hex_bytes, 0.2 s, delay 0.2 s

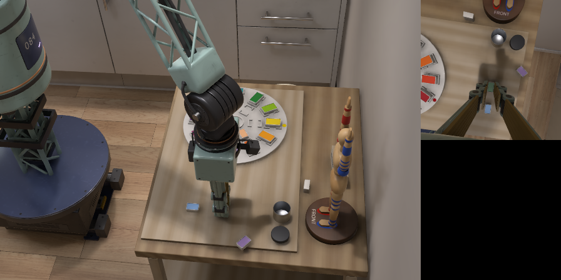R -43 1090 760, 0 100 0, -14 0 -99, 18. Camera 1129, -5 75 66, 100 6 0

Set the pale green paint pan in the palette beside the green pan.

8037E771D8017FD7E4EDE
